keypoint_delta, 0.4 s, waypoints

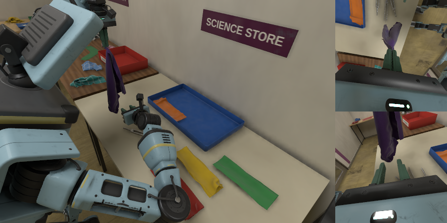R -177 538 701, -56 30 77, 81 0 59, 32. L -271 283 843, 0 100 0, -81 0 -59, 2. Base. Camera 714, 1 62 79, 100 -2 0

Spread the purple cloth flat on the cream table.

R499499499502503502502502502 L498500501503501507499501495 B499500500
